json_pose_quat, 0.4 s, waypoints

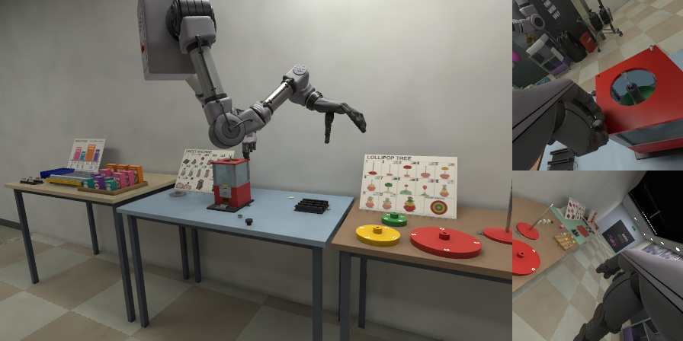R 480 -353 434, 5 -38 -92, 70 -64 30, 96, tips 15 -12 123, 26 105 124, 5 106 125, -16 106 122, -40 102 103. L 440 436 268, 0 0 -100, 55 84 0, 16, tips 15 -32 124, 22 -62 124, 5 -64 125, -12 -43 56, -28 -41 50. Base. Camera -170 -1156 524, 38 91 -20, 92 -39 -4
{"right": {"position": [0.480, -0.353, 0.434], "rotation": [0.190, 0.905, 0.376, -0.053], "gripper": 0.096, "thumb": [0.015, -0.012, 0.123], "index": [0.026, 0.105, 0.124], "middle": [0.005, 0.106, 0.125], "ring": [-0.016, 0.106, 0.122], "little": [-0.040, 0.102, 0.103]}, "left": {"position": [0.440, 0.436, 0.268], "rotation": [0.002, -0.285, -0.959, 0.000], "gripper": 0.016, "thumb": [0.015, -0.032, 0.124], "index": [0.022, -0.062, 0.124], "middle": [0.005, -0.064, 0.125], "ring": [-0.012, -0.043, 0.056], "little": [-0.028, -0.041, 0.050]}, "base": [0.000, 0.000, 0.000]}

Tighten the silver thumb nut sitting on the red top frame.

{"right": {"position": [0.480, -0.354, 0.434]}, "left": {"position": [0.442, 0.434, 0.267], "rotation": [-0.001, 0.043, -0.999, -0.002], "gripper": 0.020, "thumb": [0.016, -0.029, 0.123], "index": [0.022, -0.065, 0.124], "middle": [0.005, -0.067, 0.125]}}
